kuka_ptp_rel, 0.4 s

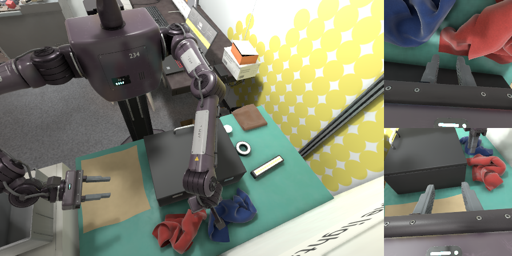R joints 95 86 -115 113 -25 42 53, 446 -205 192, 19 89 -42, 98 -21 0, 46. L joints 93 -2 -127 41 -68 32 132, 621 85 71, -5 1 -100, -8 -100 0, 30. Torso joints 712. Base. Camera 743 -65 848, -50 30 -82, 44 90 6

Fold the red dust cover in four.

L: PTP_REL {A1 -2.78, A2 -1.27, A3 -0.92, A4 -2.92, A5 1.41, A6 -0.16, A7 -0.35}
